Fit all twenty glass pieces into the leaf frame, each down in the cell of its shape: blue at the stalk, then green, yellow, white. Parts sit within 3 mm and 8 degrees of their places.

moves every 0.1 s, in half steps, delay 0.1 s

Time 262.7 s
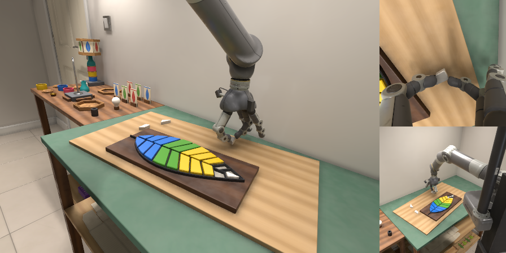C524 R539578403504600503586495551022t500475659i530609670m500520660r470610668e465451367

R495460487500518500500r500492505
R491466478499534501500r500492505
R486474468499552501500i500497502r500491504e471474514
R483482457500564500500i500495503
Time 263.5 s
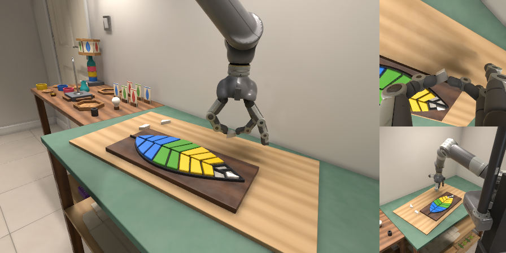C524 R533567388504600500597496476022t500475659i530603673m500520660r470595676e455437370

R480500451499576501500i500498501r500499501e472504518
R480500451500576500500
R482502450499574499500
R482500450497574500500
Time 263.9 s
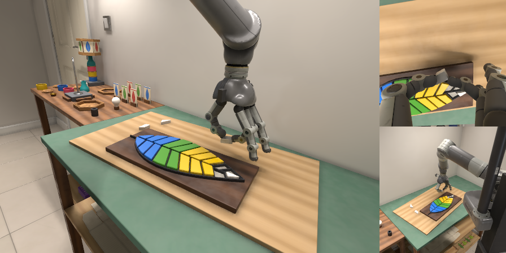C524 R529567376503600497562496421022t500475659i530601674m500520660r470594676e449437374

R480500451499576501500
R480502451500576500500e483512512
R480504451500576500500e483516512
R482508450500574500500e490520510
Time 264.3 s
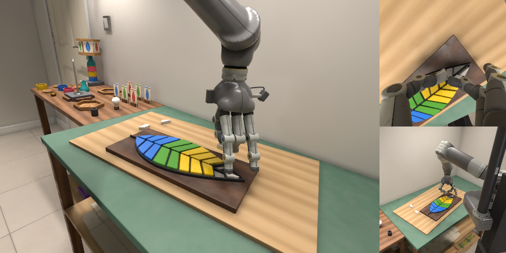C524 R525568366501600496514496401022t500475659i530601674m500520660r470594676e446439376

R482512450499574501500
R482516455499566501500
R485518464500556500500
R492516473500540500500
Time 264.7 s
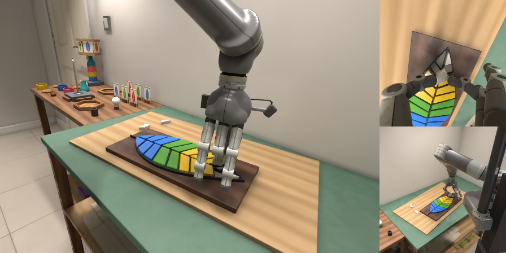C524 R520571356498600496461496408022t500475659i530601674m500520660r470594676e444443378

R495512482499524501500
R497506492
R499500499500502500500
hold
